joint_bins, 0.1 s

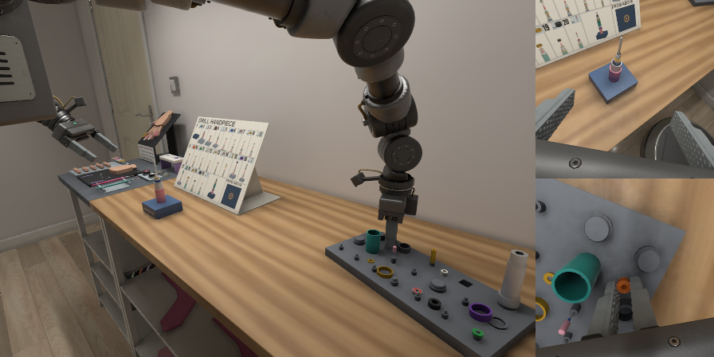R joints 73 63 -122 57 -44 17 20, 417 -678 33, 0 0 -100, 96 -29 0, 14. L joints 92 41 -123 102 -13 11 72, 542 130 210, 13 -72 -68, -98 -18 0, 110. Torso joints 853. Camera -221 -543 390, 93 21 -31, 20 -98 -5

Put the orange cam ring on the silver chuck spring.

130 129 128 130 126 127 128 25 128 128 128 128 128 128 128 255 128
